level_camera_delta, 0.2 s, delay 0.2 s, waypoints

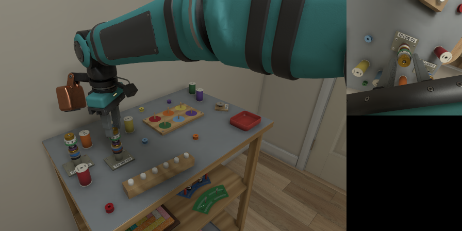R -180 339 530, 0 100 0, -27 0 -96, 34. Camera 456, -1 50 87, 100 3 0

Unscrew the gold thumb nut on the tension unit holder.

R500501500500611500500
